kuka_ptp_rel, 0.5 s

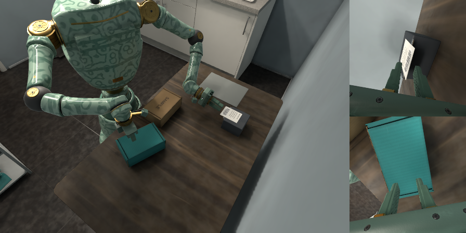R joints 85 24 -85 86 111 -100 1, 523 -81 153, 1 9 -100, 100 2 1, 34. L joints 37 59 -72 97 -16 -77 51, 546 431 83, 89 41 -20, -17 -9 -98, 24. Torso joints 314. Base. Camera 1039 -198 945, -51 34 -79, 51 86 4

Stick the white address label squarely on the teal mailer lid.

R: PTP_REL {A1 -0.11, A2 -0.10, A3 0.20, A4 -0.51, A5 0.27, A6 0.01, A7 -0.49}
L: PTP_REL {A1 1.63, A2 -2.31, A3 -0.06, A4 -5.84, A5 -2.80, A6 3.43, A7 0.63}
L: GRIP(15.4)
